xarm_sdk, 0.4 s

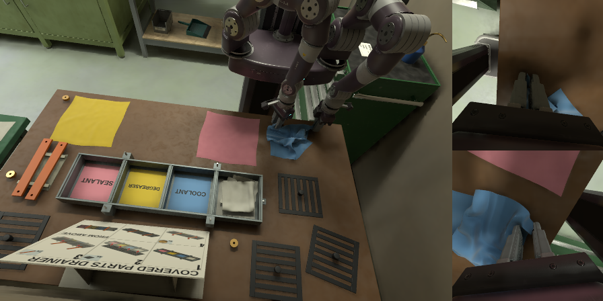R 219 29 25, 0 1 -100, -87 -50 -1, 23. L 216 210 25, 0 0 -100, 100 0 0, 11. Base. Camera 890 -208 812, -53 2 -85, -9 99 8
right.set_servo_cartesian([219.0, 28.8, 24.9, -179.5, 0.4, -60.3])
right.set_gripper_position(204)
left.set_servo_cartesian([216.3, 209.7, 25.2, 179.8, 0.1, 90.1])
left.set_gripper_position(100)
base.move(0.0, 0.0, 0.0)

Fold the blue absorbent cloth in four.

right.set_servo_cartesian([218.5, 28.8, 28.2, -179.5, 0.5, -60.2])
right.set_gripper_position(240)
left.set_servo_cartesian([216.1, 210.4, 28.9, 179.9, 0.1, 90.1])
left.set_gripper_position(237)
base.move(0.0, 0.1, 0.0)
